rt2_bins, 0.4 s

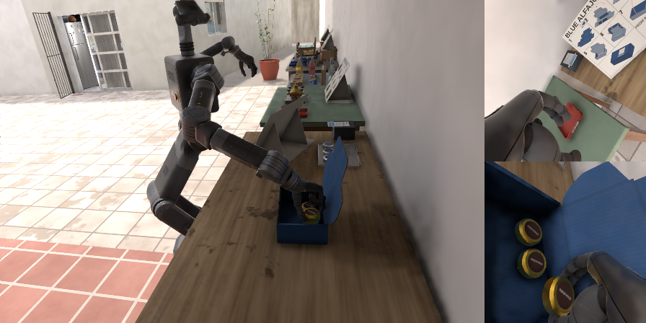R 124 -780 80, 8 -33 -94, 97 23 0, 49, tips 15 15 124, 24 81 125, 6 78 125, -10 42 56, -22 42 51. L 425 311 342, 22 14 -96, -57 82 -1, 44, tips 15 -17 124, 23 -76 125, 6 -76 125, -10 -40 67, -21 -39 59. Base. Camera -364 -1472 664, 33 85 -42, 91 -40 -8

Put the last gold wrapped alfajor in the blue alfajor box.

0 129 127 93 128 128 128 163 129 128 128 128 128 128 128 128 128 128 128 128 128 128 128 128 128 128 128 128 128 138 128 128 128 128 128 128 128 128 128 128 128 128 128 128 128 128 128 128
